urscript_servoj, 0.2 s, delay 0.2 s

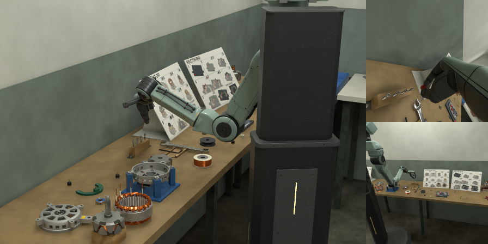R joints -62 21 94 -47 -84 37, 504 455 149, 33 -17 -93, 93 23 29, 2, tips 19 42 149, 22 72 150, 9 53 78, -13 51 69. Torso joints 725. Base. Camera -1744 479 884, 95 -8 -32, -8 -100 0
servoj([-1.0827, 0.3658, 1.6366, -0.8174, -1.4576, 0.6494])
rq_move(251)
set_thumb([0.019, 0.042, 0.149])
set_index([0.022, 0.072, 0.150])
set_middle([0.009, 0.053, 0.078])
set_ring([-0.013, 0.051, 0.069])
set_torso([0.725])
set_base([0.000, 0.000, 0.0000])

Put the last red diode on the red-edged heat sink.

servoj([-1.0190, 0.2268, 1.8868, -0.9150, -1.4927, 0.6096])
rq_move(255)
set_thumb([0.020, 0.048, 0.147])
set_index([0.023, 0.064, 0.148])
set_middle([0.009, 0.053, 0.076])
set_ring([-0.013, 0.051, 0.068])
set_base([0.000, 0.000, 0.0003])
